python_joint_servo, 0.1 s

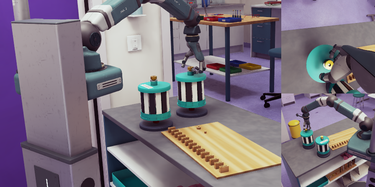R joints 0 59 60 61 80, 707 39 218, -11 59 -80, 14 -79 -60, 38, tips 15 21 124, 27 75 93, 2 73 99. Torso joints 767. Base. Camera -900 -1119 628, 71 65 -25, 66 -75 -6
arm.servo_j([-0.005, 1.033, 1.047, 1.063, 1.396])
arm.gripper.move(0.038)
arm.move_thumb(0.015, 0.021, 0.124)
arm.move_index(0.027, 0.075, 0.093)
arm.move_middle(0.002, 0.073, 0.099)
torso.move(0.767)
base.move(0.000, 0.000, 0.000)

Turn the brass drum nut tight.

arm.servo_j([-0.003, 1.054, 1.004, 1.084, 1.089])
arm.gripper.move(0.037)
arm.move_thumb(0.015, 0.022, 0.124)
